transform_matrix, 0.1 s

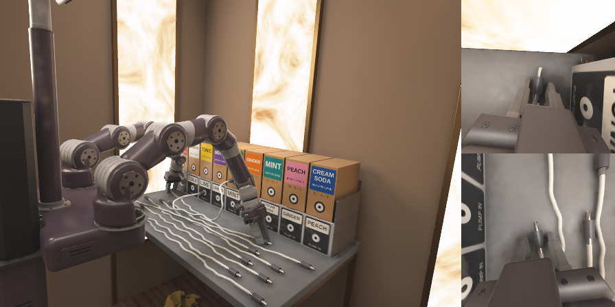R 551 -263 17, 8 -42 -90, -98 -18 -1, 34. L 582 446 17, 5 42 -91, 99 -13 -1, 31. Base. Camera -192 -848 488, 68 72 -16, 73 -68 5
right matrix: 0.158 -0.984 0.084 0.551 -0.890 -0.179 -0.419 -0.263 0.427 -0.008 -0.904 0.017; gripper: 0.034
left matrix: 0.118 0.992 0.047 0.582 0.900 -0.126 0.417 0.446 0.420 -0.007 -0.908 0.017; gripper: 0.031
base: 0.000 0.000 0.000

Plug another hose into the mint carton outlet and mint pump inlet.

right matrix: 0.167 -0.982 0.087 0.550 -0.888 -0.188 -0.419 -0.262 0.428 -0.007 -0.904 0.013; gripper: 0.000
left matrix: 0.121 0.992 0.040 0.582 0.902 -0.127 0.412 0.446 0.414 -0.014 -0.910 0.015; gripper: 0.000
